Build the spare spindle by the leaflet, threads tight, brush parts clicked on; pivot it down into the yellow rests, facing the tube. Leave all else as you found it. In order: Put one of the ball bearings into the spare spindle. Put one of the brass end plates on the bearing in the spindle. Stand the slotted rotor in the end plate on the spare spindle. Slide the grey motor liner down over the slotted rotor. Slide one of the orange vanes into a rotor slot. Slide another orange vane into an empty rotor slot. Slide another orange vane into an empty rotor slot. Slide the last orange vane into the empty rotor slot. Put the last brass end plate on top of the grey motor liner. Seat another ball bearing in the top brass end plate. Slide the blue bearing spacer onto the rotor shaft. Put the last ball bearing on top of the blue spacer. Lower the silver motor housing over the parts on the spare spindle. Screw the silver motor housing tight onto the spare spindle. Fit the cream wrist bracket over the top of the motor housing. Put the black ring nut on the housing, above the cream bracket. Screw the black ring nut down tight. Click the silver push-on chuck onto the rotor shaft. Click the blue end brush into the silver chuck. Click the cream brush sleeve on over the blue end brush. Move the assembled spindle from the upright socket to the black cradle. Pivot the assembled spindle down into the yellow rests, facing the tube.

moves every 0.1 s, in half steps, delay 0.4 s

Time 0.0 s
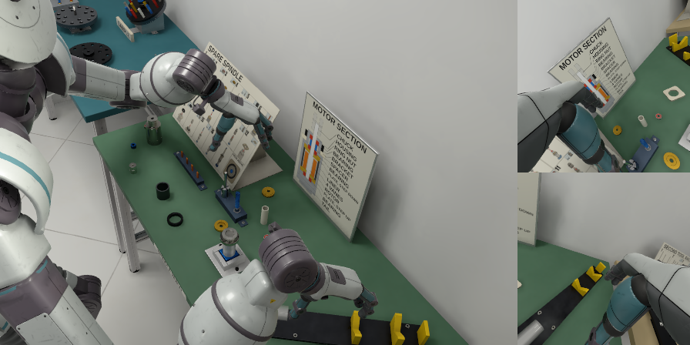C545 R550731385500600500599500517119t521486652i530630654m506630655e452755341 L502726505500600500401500484119t522514652i530370654m506370654e414737573

hold
L500492500
L500482500e514480512
L500466500e522460524
L500454500e530446530
L502450500e530440532
L502458500e526442532
L500464502e518448528
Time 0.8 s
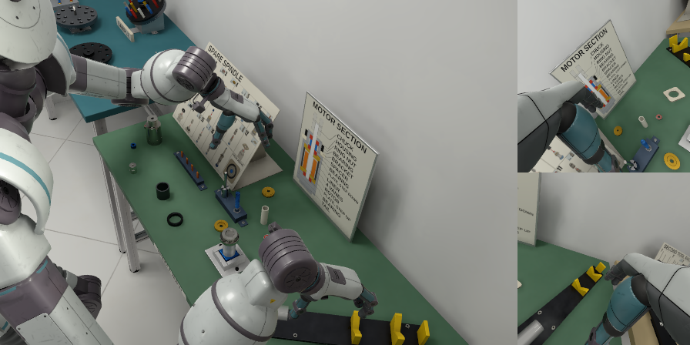C545 R550731385500600500599500517119t521486652i530630654m506630655e452755341 L502724505500600500401500484119t522514652i530370654m506370654e415735574

L500474502e512462520
L500484500e506476512
L500494500
hold
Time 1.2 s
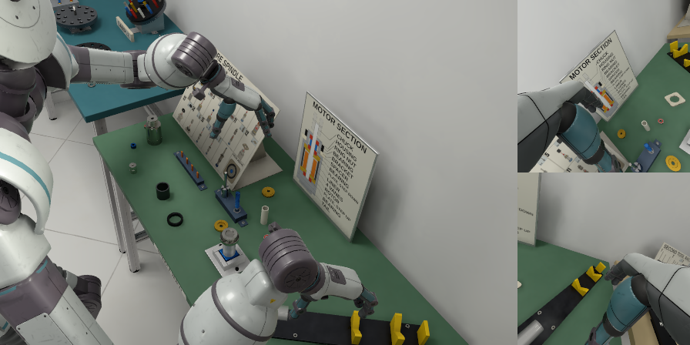C545 R550731385500600500599500517119t521486652i530630654m506630655e452755341 L502714505501600501401501484119t522514652i530370654m506370654e421723581

hold
hold
B499499502
B498495506
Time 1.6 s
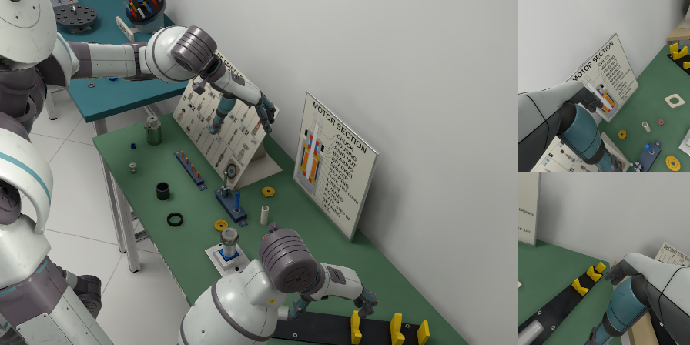C545 R550731385500600500599500517119t521486652i530630654m506630655e452755341 L502711505500600500401500484119t522514652i530370654m506370654e423718584

B496489511
B495483517
B493478523
B491474528
B490470531
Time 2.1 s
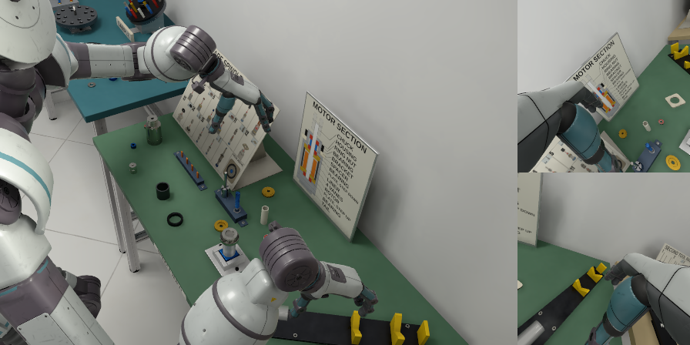C545 R551731386500600500598500518119t521486652i530630654m506630655e452755341 L501712505500600500401500483119t522514652i530370654m506370654e422718583

B489467535
B489465538
B488464539
B488463539
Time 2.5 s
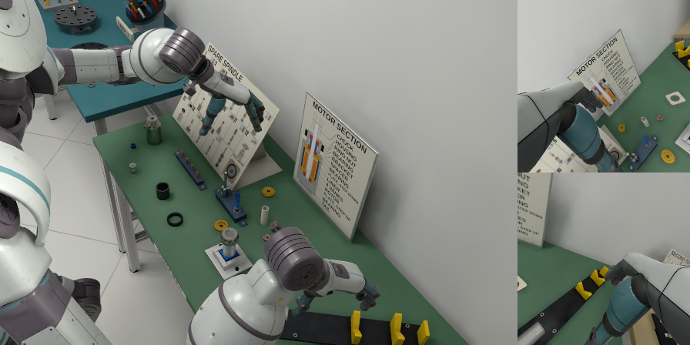C545 R552731389500600500597500525119t521486652i530630654m506630655e457755338 L494711504500600500403500476119t522514652i530370654m506370654e411718577

B488462540
B489463539
B489465537
B490468534
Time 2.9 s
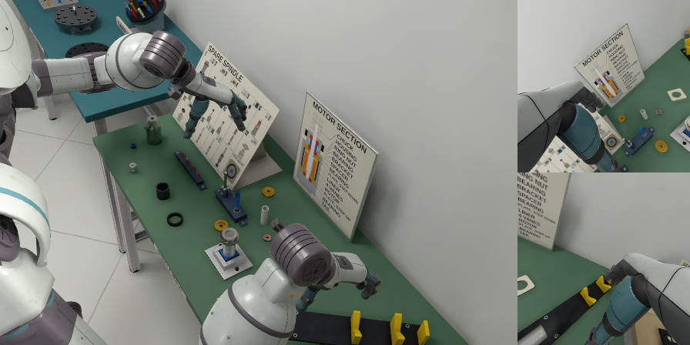C545 R554731394500600500593500535119t521486652i530630654m506630655e465755332 L484711502500600500406500465119t522514652i530370654m506370654e393718566

B490471531
B492475527
B493480522
B495485517
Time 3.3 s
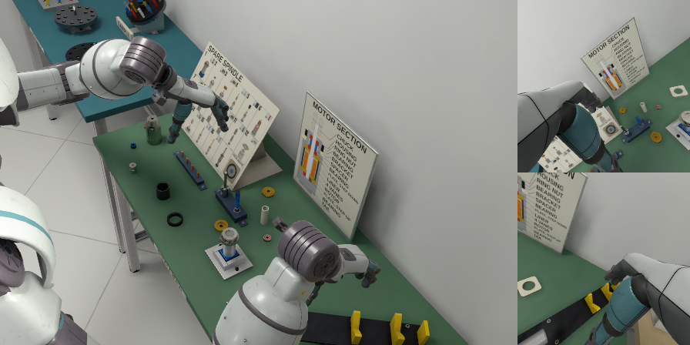C545 R556731399500600500589500546119t521486652i530630654m506630655e474755328 L473711498500600500411501455119t522514652i530370654m506370654e376718551

B496490511
hold
hold
hold
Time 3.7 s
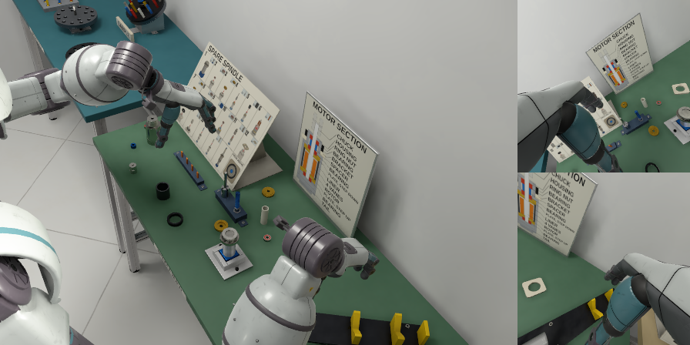C545 R556731402500600500585500552119t521486652i530630654m506630655e481755325 L467711495500600500414501448119t522514652i530370654m506370654e364718540

hold
hold
hold
E505498
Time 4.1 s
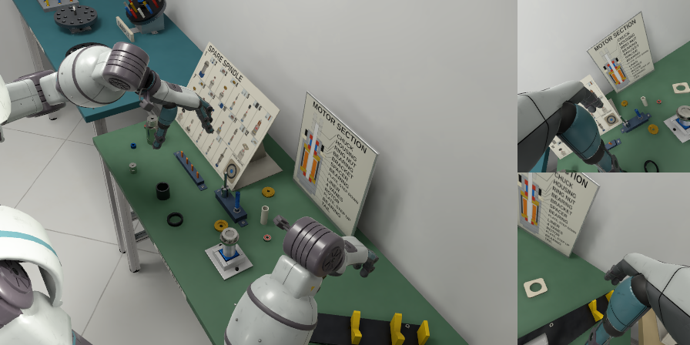C545 R556731403500600500584500554119t521486652i530630654m506630655e482755325 L466711495500600500415501447119t522514652i530370654m506370654e362718537

E525491
E550483
E567477
E562478
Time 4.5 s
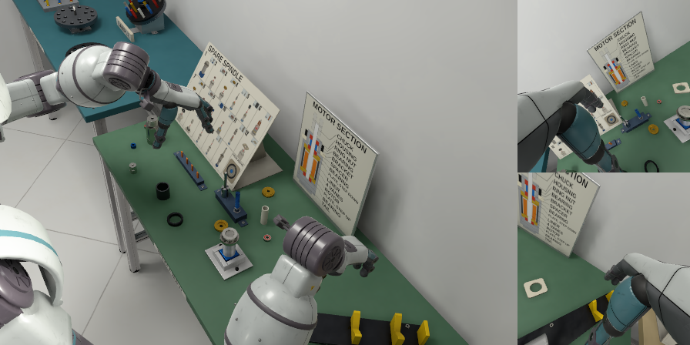C545 R556731403500600500584500554119t521486652i530630654m506630655e482755325 L466711495500600500415500447119t522514652i530370654m506370654e362718537

hold
hold
hold
hold
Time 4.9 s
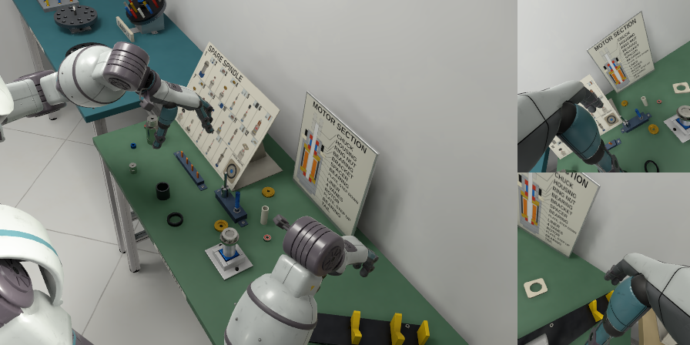C545 R556731403500600500584500554119t521486652i530630654m506630655e482755325 L466711495500600500415500447119t522514652i530370654m506370654e362718537

hold
hold
hold
hold
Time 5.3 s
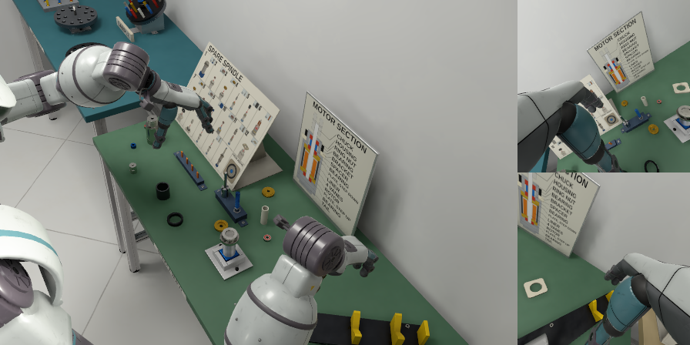C545 R556731403500600500584500554119t521486652i530630654m506630655e482755325 L466711495500600500415500447119t522514652i530370654m506370654e362718537

L500502500500502503500
L500504500501508506500
L502508501501514508500
L503512503503522513500e495484509
L502514504503528515500e495476512
L502516504502532517500e496474515
L501518506500538518500e496474515
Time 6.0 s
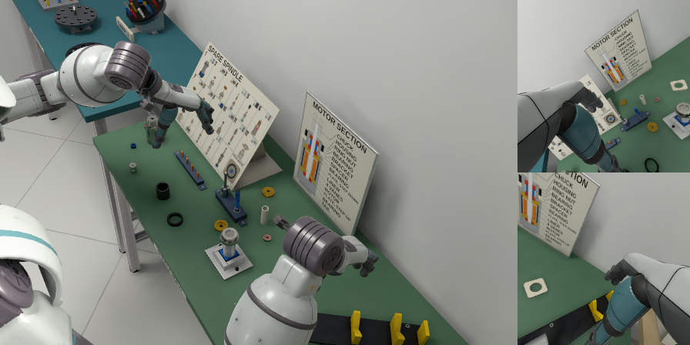C545 R556731403500600500584500554119t521486652i530630654m506630655e482755325 L465712495498600501413498450119t522514652i530370654m506370654e362717537

L501518508500542518500e493470515
L500514513497546519500e490466515
L497514516496550517500e489464517
L497512519493550515500e488460518
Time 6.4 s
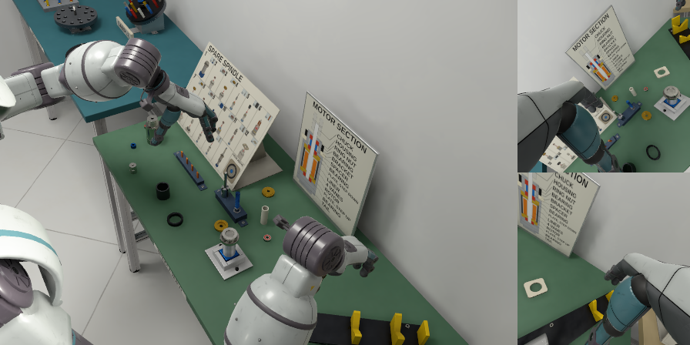C545 R556731403500600500584500554119t521486652i530630654m506630655e482755325 L465715496486599505405488470119t522514652i530370654m506370654e362713540

L499510520491550514500e486460517
L499504523490550510500e486458514
L500502526486550504500e483458514
L501500527484548500500e484460513
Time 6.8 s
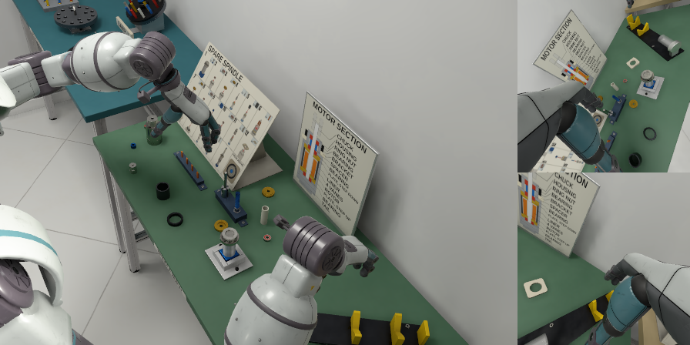C545 R556731403500600500584500554119t521486652i530630654m506630655e482755325 L465719499475596511403474505119t522514652i530370654m506370654e360706543

L504494529484544497500e483462512
L507490532484538494500e484462510
L506490534484534492500e481464510
L507488532485530487500e481468507
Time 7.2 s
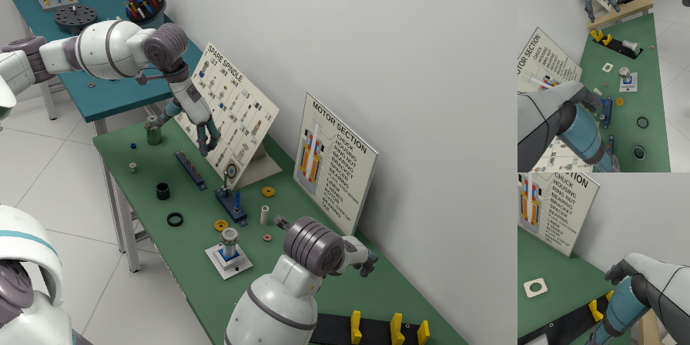C545 R556731403500600500584500554119t521486652i530630654m506630655e482755325 L464720504474595514414470542119t522514652i530370654m506370654e358697546

L509486533486526486500e482470506
L509486530489522485500e485472506
L508488528489518485500e486478504
L509488523492514485500e487484503
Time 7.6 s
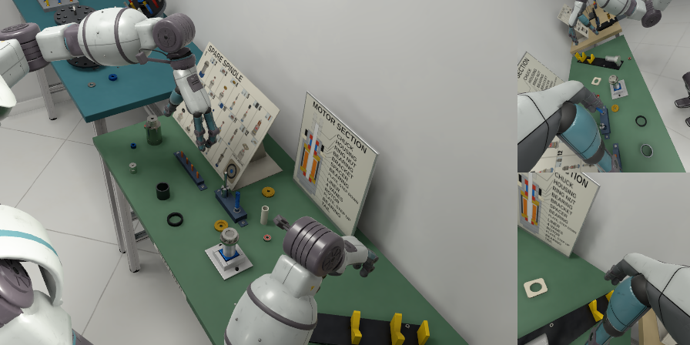C545 R556731403500600500584500554119t521486652i530630654m506630655e482755325 L466718510482598510429480568119t522514652i530370654m506370654e354689549

L508488522495512488500e490484502
L504492517496508492500e493488502
L504494511497504495500e496492502
L502498504
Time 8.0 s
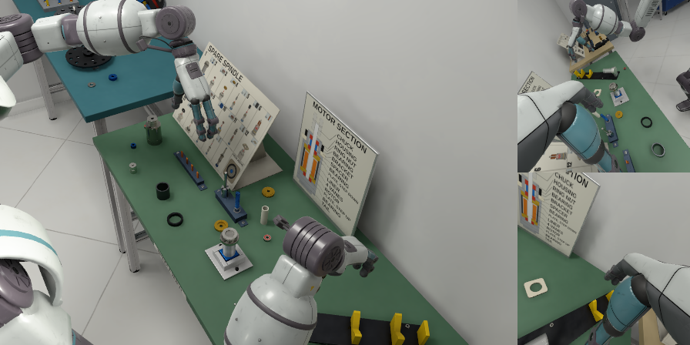C545 R556731403500600500584500554119t521486652i530630654m506630655e482755325 L469715516494600503440494579119t522514652i530370654m506370654e351683550

hold
L500498500
hold
hold
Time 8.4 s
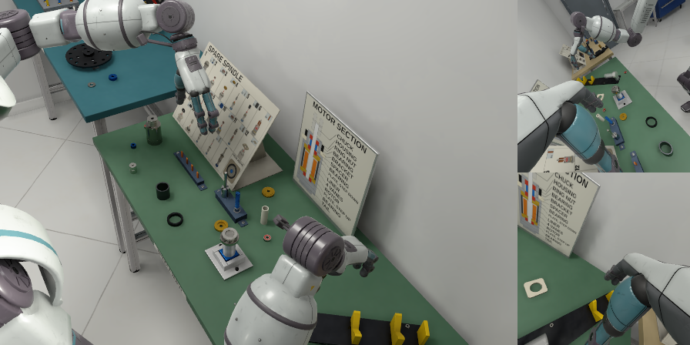C545 R556731403500600500584500554119t521486652i530630654m506630655e482755325 L470713519500600500444500583119t522514652i530370654m506370654e349681550

hold
R499498504498496499500
R497492516498488499500e514488496
R497486526497478497500e525480492
R493482533494470495500e533472488
R488480539494462495500e540464486
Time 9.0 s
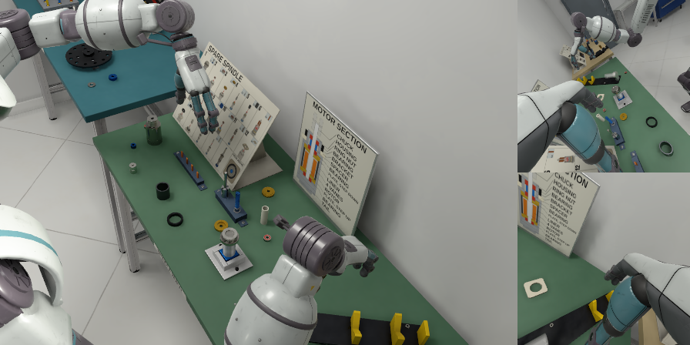C545 R556731403500600500584500554119t521486652i530630654m506630655e482755325 L470713519500600500444500583119t522514652i530370654m506370654e349681550

R484474544492456494500e547454481
R481476544491450495500e552444478
R478478542490444497500e554436475
R478480536490442497500e554430469
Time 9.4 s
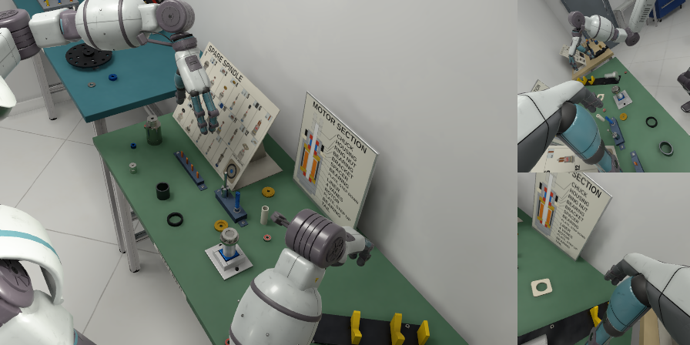C545 R555728409504600496573500568119t521486652i530630654m506630655e489749323 L470713519500600500444500583119t522514652i530370654m506370654e349681550

R474482528490442497500e553424464
R475484518490442500500e550418461
R476486506492442504500e546414457
R479488493494444508500e540410452
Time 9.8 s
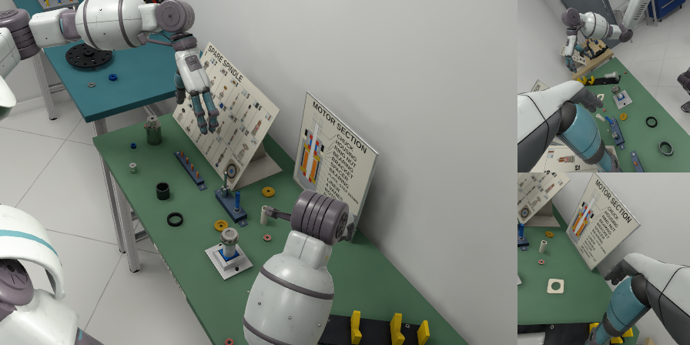C545 R552724417510599491548504588119t521486652i530630654m506630655e498739319 L470713519500600500444500583119t522514652i530370654m506370654e349681550

R483492483494450511500e534412450
R486490476497456510500e526412449
R489490470500460513500e518416447
R494486464503466515500e511420446
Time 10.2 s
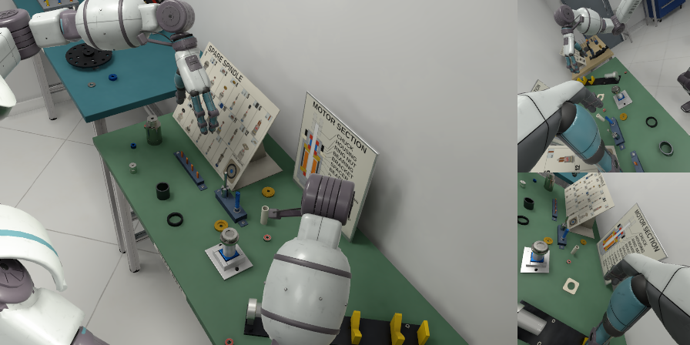C545 R547721421516598487507512599119t521486652i530630654m506630655e509722311 L470713519500600500444500583119t522514652i530370654m506370654e349681550

R496486461506472515500e505426447
R499486460506478515500e501434452
R501486462507482514500e497442456
R504486467508486512500e493450461
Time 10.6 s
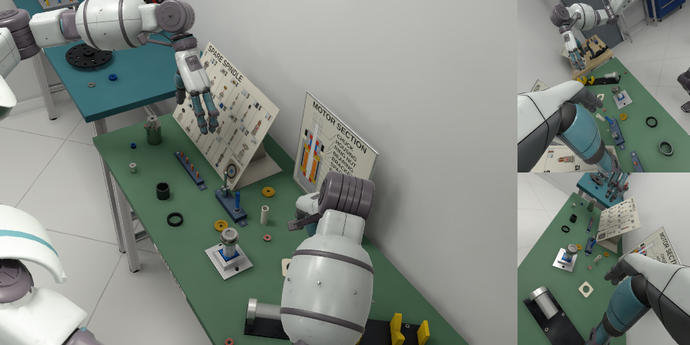C545 R543719416514598488473515595119t521486652i530630654m506630655e515703301 L470713519500600500444500583119t522514652i530370654m506370654e349681550

R504488470507490511500e493460468
R505488475506494508500e493468474
R503492481505496507500e494478479
R502494488e496486486
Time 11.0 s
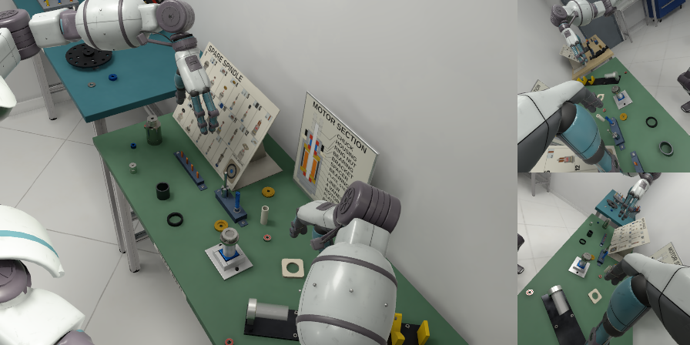C545 R543716407506600495454507588119t521486652i530630654m506630655e515686288 L470713519500600500444500583119t522514652i530370654m506370654e349681550

R501498496502500501500
hold
hold
hold
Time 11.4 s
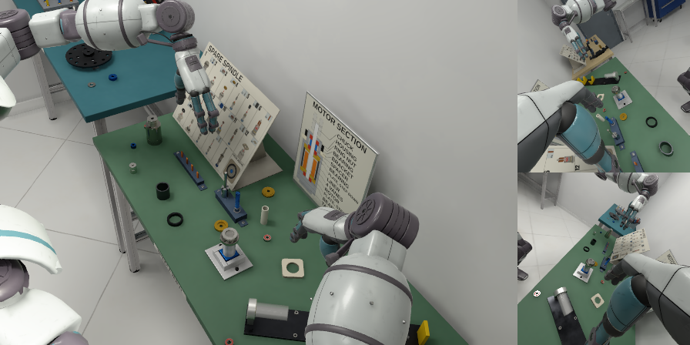C545 R543713403501600499450501587119t521486652i530630654m506630655e514682285 L470713519500600500444500583119t522514652i530370654m506370654e349681550

R500502500 L500504500
R500516500499500502500e500542510 L500518500e507542495
R500536500e499588517 L500536500e515588492
R499556502e499610520 L500554500499502502500e518610491
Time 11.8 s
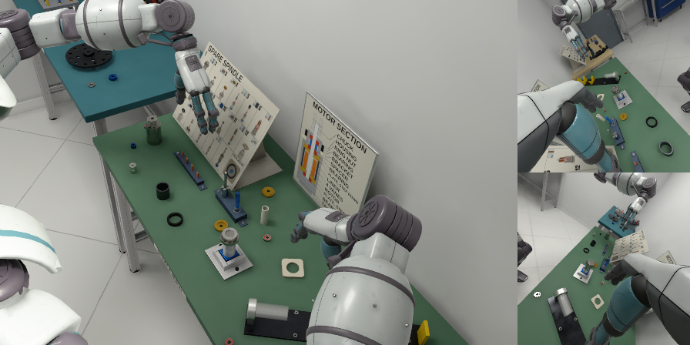C545 R543713403500600500450500587119t521486652i530630654m506630655e514681284 L470713519500600500444500583119t522514652i530370654m506370654e349681550

R502554501e497608519 L502554501e519608490
R500544500500500500500e499592517 L500544500e518594491
R498540499e500584518 L500540497e518586491
R500534500e502580520 L498536499e518580491
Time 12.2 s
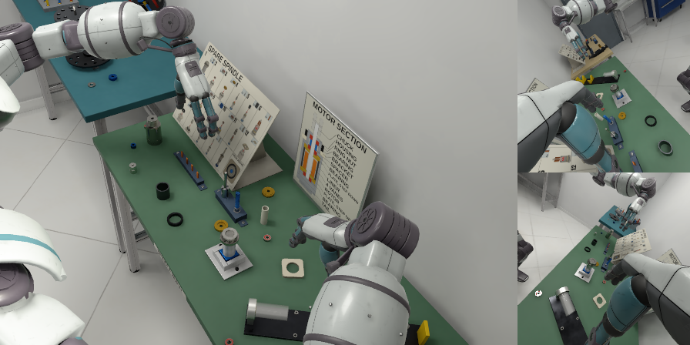C545 R543719402499600500450500587119t521486652i530630654m506630655e514690285 L470719519500600500444500583119t522514652i530370654m506370654e350690549

R502530501e501576521 L500530500e519576493
R502516501e503562521 L502516501e521562494
R499504502500500500500e500536516 L503502500501500498500e515536494
Re499512507 Le508512496
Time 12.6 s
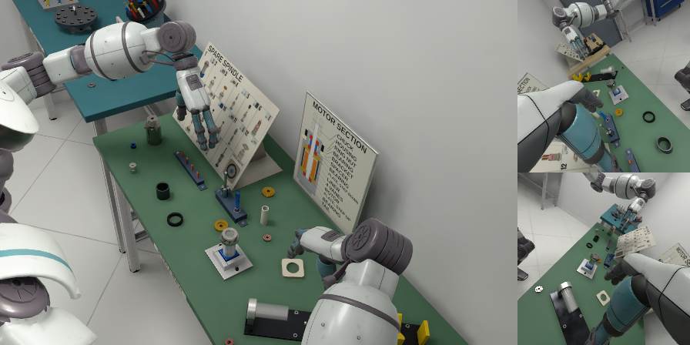C545 R543730402499600500450500587119t521486652i530630654m506630655e513715290 L470730519500600499444500583119t522514652i530370654m506370654e354715547

R498498499
hold
hold
Lm500501500
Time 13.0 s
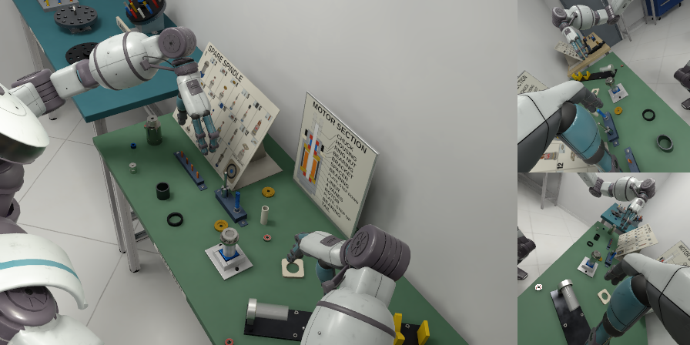C545 R543731403500600500450500587119t521486652i530630654m506630655e513723293 L470731519501600500444501583119t522514652i530370654m506370654e357724546

Li498500500m500518500
Li495500500m501556481
Li493500499m502567457
Li494500499m502552443
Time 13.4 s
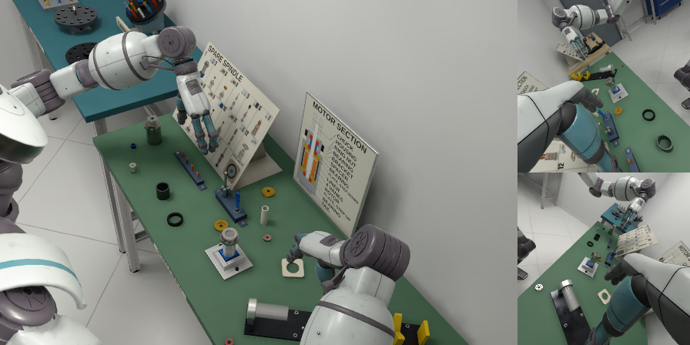C545 R543731403500600500450500587119t521486652i530630654m506630655e513723293 L470731519500600500444500583119t522514652i530370654m506370654e357724546

Lm502522457
hold
hold
hold
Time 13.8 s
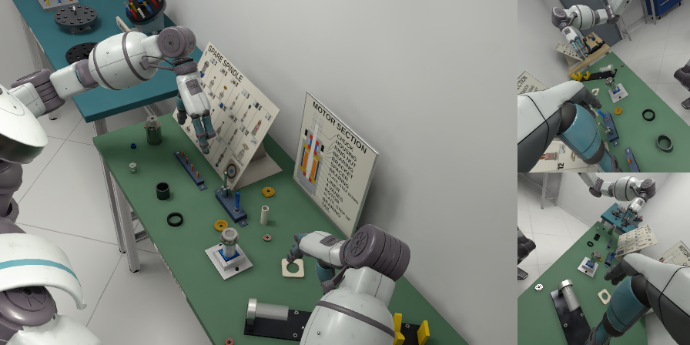C545 R543731402500600500450500587119t521486652i530630654m506630655e513723293 L470731519500600500444500583091t522514652i524371653m507433625e357724546

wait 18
L503484497t500497501i500511502
L508468494500498500500t500494501i500514502
L520466483499494502500t500490501i500515501
L534478468497492503500t500489500i500512500
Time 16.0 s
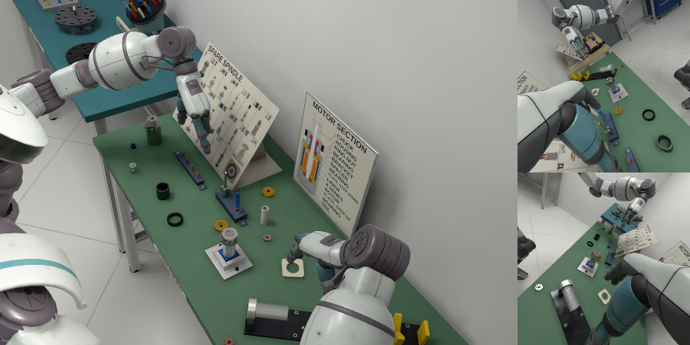C545 R543731403500600500450500587119t521486652i530630654m506630655e513723293 L470731519500600500444500583085t522514652i522371653m508445594e357724546

L550496456497488503500t499489500i499511500
L560514446495484503500t500490500i500511496
L571534437493478502500t500489500i501511490
L577552429492472504500t500490499i502510485
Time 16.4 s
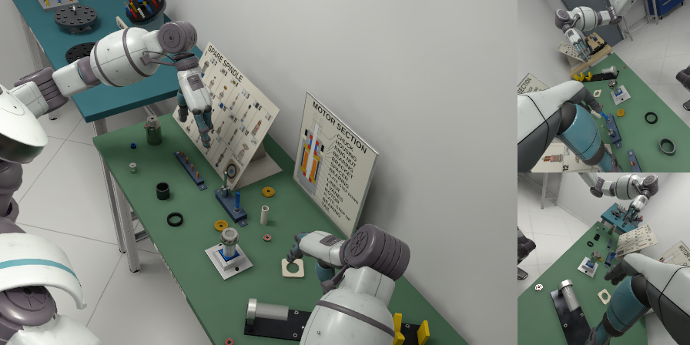C545 R543731403500600500450500587119t521486652i530630654m506630655e513723293 L473726516500600499442500581069t522506653i522386654m508445593e364723546

L580568426491468505500t500490494i502509485
L580576426489466504500t502489486i502509491
L578584427490464502500t503489482i502509496
L573590431490464502500t502491486i501502499
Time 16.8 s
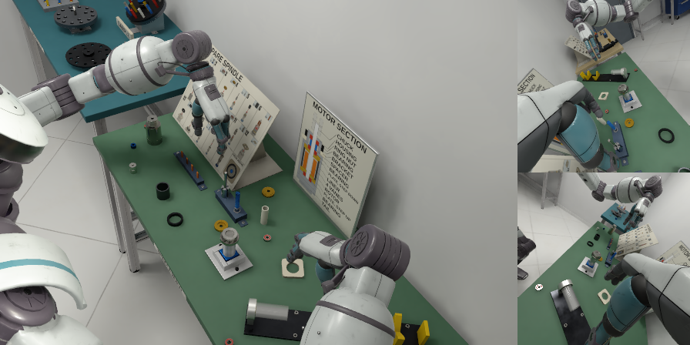C545 R543731403500600500450500587119t521486652i530630654m506630655e513723293 L484728506497600496433501574051t522494653i522400650m508445593e373726543

L569594435490466502500t500492493i500503500
L564598439492468504500t500491498i500503500
L555598447492470504500t499501503i500503499m500500499
L546596457493474502500t500496500i501509497m500500496
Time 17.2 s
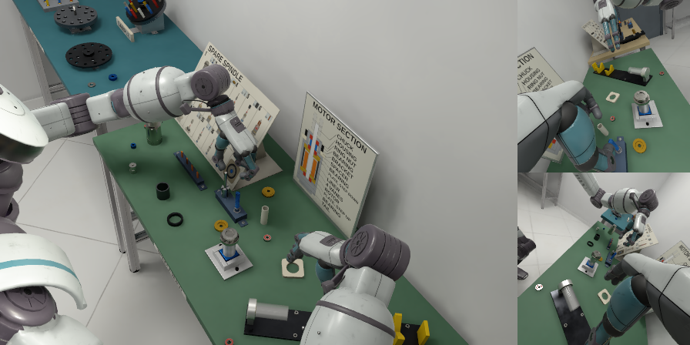C545 R543731403500600500450500587119t521486652i530630654m506630655e513723293 L503746488494599486415502553028t524478638i525413636m508445593e386740534

L533586470496482499500t500504499i500501500m500501500e501540467
L519574480498488499500t501499498i500499501m500500501
L509556489500492500500t500497499m500500502
L504540495t501494498i501504498m500500499
